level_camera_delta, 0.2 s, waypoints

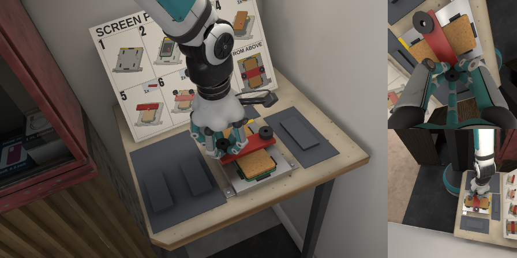R -21 498 430, 0 100 0, -86 0 -50, 26, tips 0 -21 146, 20 -6 145, 12 17 146, -13 18 146, -20 -6 146. Camera 575, -12 71 69, 99 17 0

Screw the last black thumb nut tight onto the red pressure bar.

R500501500500500500485t500506497i494503497m497494497r503492496l508503496
